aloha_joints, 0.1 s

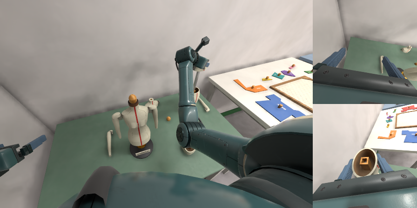R joints 42 -3 17 87 125 74 38, 598 -472 1099, 41 -79 -44, -90 -43 -6, 63. L joints -9 31 13 136 -149 71 10, 442 314 1027, 82 -8 -57, -9 -100 1, 110. Torso joints 471. Base. Head -21 45. Camera 105 -29 1401, 66 -25 -71, -36 -93 0
[-0.163, 0.536, 0.230, 2.381, -2.604, 1.242, 0.181, 1.00, 0.740, -0.045, 0.299, 1.512, 2.188, 1.286, 0.660, 0.58, 0.471, 0.000, 0.000, 0.000, -0.366, 0.784]

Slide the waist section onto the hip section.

[-0.162, 0.536, 0.230, 2.382, -2.604, 1.243, 0.182, 1.00, 0.681, -0.035, 0.293, 1.482, 2.193, 1.238, 0.732, 0.49, 0.471, 0.000, 0.000, 0.000, -0.365, 0.784]
